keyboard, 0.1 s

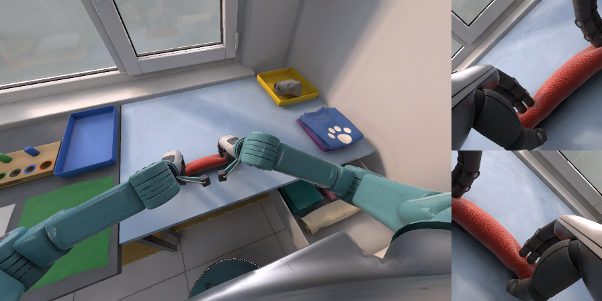R 3 463 291, -7 100 3, -39 -6 92, 37, tips 15 21 124, 22 72 126, 4 73 126. L -137 464 240, 3 100 7, 30 5 -95, 36, tips 15 -21 124, 21 -72 126, 4 -73 125. Base. Head -20 54. Camera 1205, 0 81 58, 100 0 0

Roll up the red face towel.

R> r2 l1 L> x1 middle 0 1 0
